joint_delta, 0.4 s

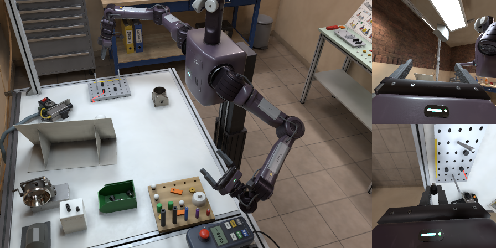R joints 88 89 -88 64 -74 5 69, 420 -685 201, 27 -4 -96, 7 100 -2, 17. L joints 121 140 -132 96 -40 101 -146, 251 443 319, 45 -69 57, -84 -55 0, 110. Torso joints 857. Base. Camera 724 1222 1282, -32 -69 -65, -92 39 3

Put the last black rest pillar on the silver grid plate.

R458476483454506588241493 B500500500
